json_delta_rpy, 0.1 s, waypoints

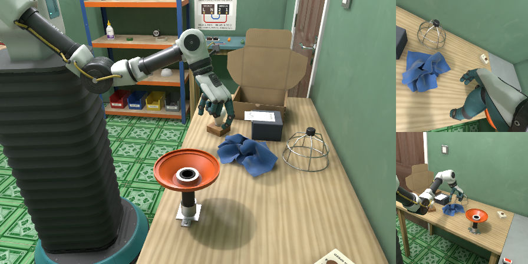R 581 -291 187, -17 8 -98, 76 -62 -18, 75, tips 15 2 125, 24 91 125, 6 92 125, -10 40 66, -21 39 60. Base. Camera 496 -1055 574, 4 87 -49, 100 -6 -1

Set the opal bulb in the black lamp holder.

{"arm": {"position": {"x": 18.7, "y": 58.7, "z": -2.8}, "rotation": {"roll": 2.6, "pitch": -1.8, "yaw": 23.8}, "thumb": {"thumb_x": 0.1, "thumb_y": -0.3, "thumb_z": 0.0}, "index": {"index_x": -0.1, "index_y": -0.9, "index_z": -0.1}, "middle": {"middle_x": -0.1, "middle_y": -0.5, "middle_z": 0.2}, "ring": {"ring_x": -0.1, "ring_y": 0.2, "ring_z": -0.5}, "little": {"little_x": 0.3, "little_y": -0.1, "little_z": 0.0}}, "base": {"forward": -0.1, "left": 0.0, "turn_left": 0.0}}
